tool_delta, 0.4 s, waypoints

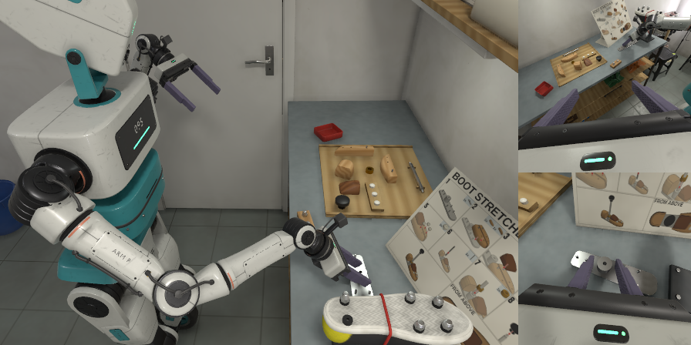R 242 808 611, 67 73 12, 17 0 -99, 50. L -202 521 1110, 70 59 -40, -50 2 -86, 128. Base. Camera 843, -2 60 80, 100 4 0

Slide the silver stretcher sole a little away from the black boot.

R501494501500500500450
